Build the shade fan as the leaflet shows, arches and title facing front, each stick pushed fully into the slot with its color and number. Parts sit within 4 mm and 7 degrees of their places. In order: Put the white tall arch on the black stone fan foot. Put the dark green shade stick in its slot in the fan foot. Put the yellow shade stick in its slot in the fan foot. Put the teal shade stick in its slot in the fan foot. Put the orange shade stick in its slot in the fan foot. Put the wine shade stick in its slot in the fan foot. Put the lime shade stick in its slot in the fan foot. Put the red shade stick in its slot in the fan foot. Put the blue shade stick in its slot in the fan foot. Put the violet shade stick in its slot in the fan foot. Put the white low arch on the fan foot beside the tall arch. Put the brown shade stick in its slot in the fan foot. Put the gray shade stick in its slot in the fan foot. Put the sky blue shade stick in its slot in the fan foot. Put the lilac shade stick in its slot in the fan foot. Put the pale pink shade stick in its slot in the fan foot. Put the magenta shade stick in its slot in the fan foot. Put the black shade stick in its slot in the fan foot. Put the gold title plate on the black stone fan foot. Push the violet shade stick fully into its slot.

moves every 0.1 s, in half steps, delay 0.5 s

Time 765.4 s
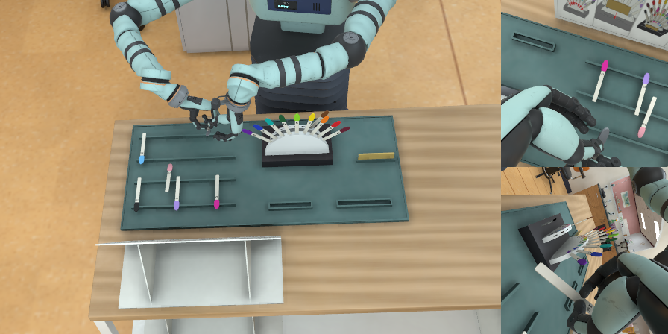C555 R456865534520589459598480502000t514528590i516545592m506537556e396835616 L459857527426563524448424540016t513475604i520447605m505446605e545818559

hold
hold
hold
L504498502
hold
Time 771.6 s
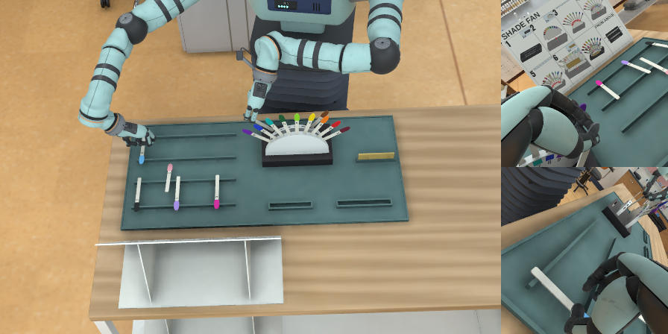C555 R402893543498600500600502500010t514523591i515556592m506536563e401839609 L482867546472596505511498599000t513466603i517454603m503455602e570819552

R506518503500500498500 L515510510499498508500
R504520502500500496500e515524490 L513506508
R504516502e513526489 L509502505
R504514504 L506500503
R502512504 L504500500
R502504502 L506500501
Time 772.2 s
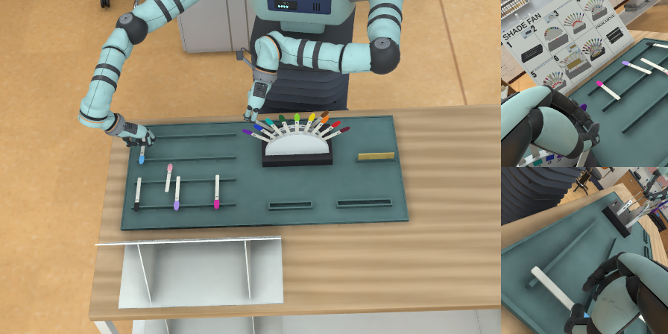C555 R403895543499600500600501500010t514523591i515556592m506536563e401840609 L483868547470595503510500600000t513466603i517454603m503455602e571820551

L508502501
R504496502 L508504501
L508504503
hold
hold
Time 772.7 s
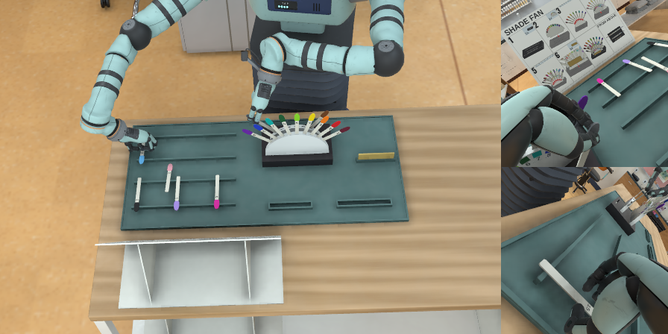C555 R403900544500600500600500500010t514523591i515556592m506536563e403844608 L484869547469595503510500599000t513466603i517454603m503455602e573821551

hold
hold
Rt500503500i500497500 L506500503
R504494502t500505500i500494500 L510504501
L514508502
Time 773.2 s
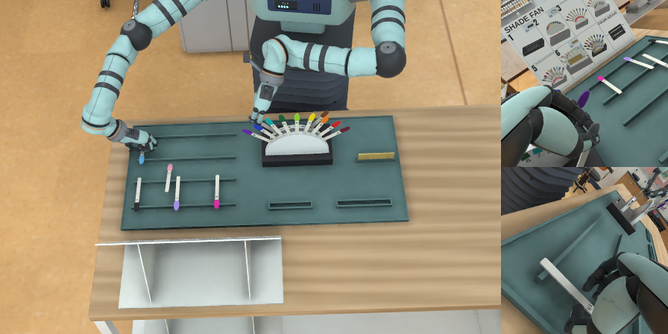C555 R403900543500600500600500500010t514523591i515556592m506536563e403844608 L485870547469595503510500599000t513466603i517454603m503455602e574822551

Ri501494500 L514508502
Ri501494500 L512508501
Ri501494500 L512506501
Rt500498500i500499499 L508502501
Rt500500499i500498498m500500499 L506500503
Rt501502498m500500497
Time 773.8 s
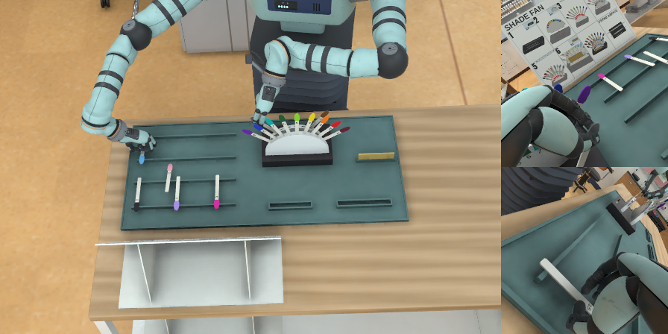C555 R403900543500600500600500500002t514528591i515549592m506536563e403844608 L488873547469595503510500599000t513466603i517454603m503455602e576823551

Rt501504499i501496499
Rt501503499m500500497
Rm500500497
Lt500497499i500502499
R504488502m500500497 Lt500499500i500501500m500501500
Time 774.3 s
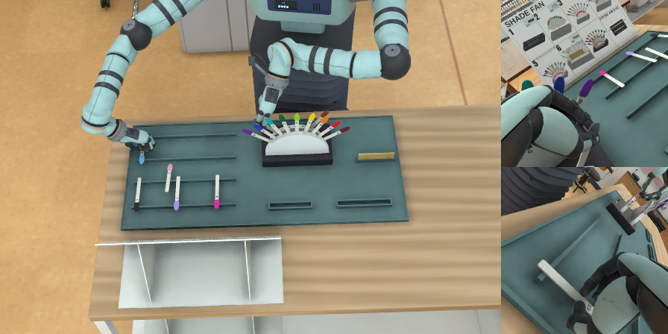C555 R403900543500600500600500500001t514527590i516546591m506537561e403844608 L489874547469595503510500599000t514466603i517454603m503455602e577824551

R504480502 L504496500t500501500i500499500m500499500
R506478503t500504499 L508484501t500501500m500498500
R506478503 L510470501t500502500i500498500m500498500
R506476503498500500500 L512462501502498502500m500498500
R508472503494502499500 L508458501505496507500t500503500i500498500
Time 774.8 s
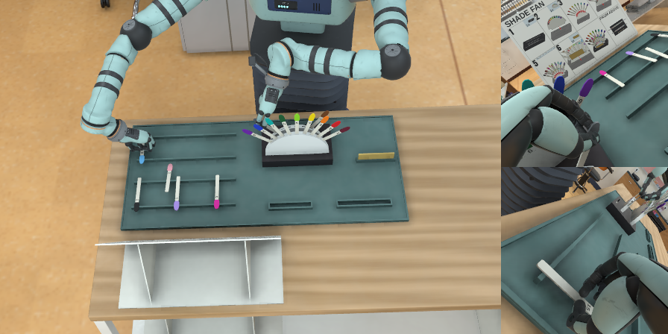C555 R403898543500600500600500500001t515527590i516545592m506537557e403844608 L489874547469595503510500599000t514466603i517454603m503455602e577824551

R520462502488502499500 L490448503513492514500t499505501i501497501m501497502
R538452504478504497500 L467438504522488519500t499505501i502497502m501496503
R561448509468506496500 L443430505529486526500t499504501i502497502m501496503
R583444512461506493500 L425428505533484532500i501497501m501497502
R599446514457504493500 L413436504534482534500t500502500i501498500m501498501
